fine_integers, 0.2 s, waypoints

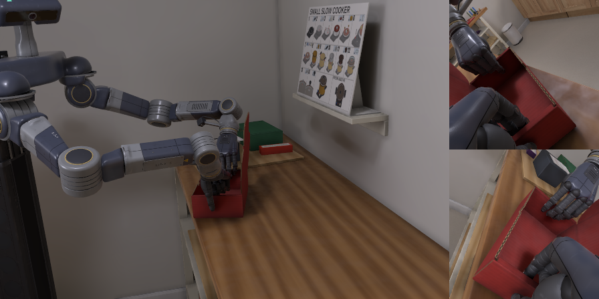R 570 -94 901, 2 4 -100, 1 100 4, 0, tips 15 34 124, 17 53 123, 7 45 61, -10 43 56, -22 42 51. L 571 122 911, -1 -7 -100, 10 99 -7, 4, tips 15 -36 124, 21 -55 126, 3 -54 126, -13 -53 122, -27 -52 109. Base. Camera 781 -1323 1421, -13 95 -28, 99 12 -6
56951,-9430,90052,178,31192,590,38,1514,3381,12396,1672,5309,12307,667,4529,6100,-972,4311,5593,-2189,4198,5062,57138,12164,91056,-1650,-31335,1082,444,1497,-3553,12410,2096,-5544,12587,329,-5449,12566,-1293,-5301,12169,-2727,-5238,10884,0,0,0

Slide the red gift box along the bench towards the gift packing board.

56982,-9381,89983,80,31197,624,0,1745,5317,11697,1919,4197,11774,662,4364,6403,-992,4250,5578,-2154,4200,5052,57180,12198,90951,-1544,-31337,1076,0,1446,-5339,11773,2094,-4525,12185,363,-5108,12421,-1244,-5169,12143,-2771,-5210,10914,1279,9723,-721
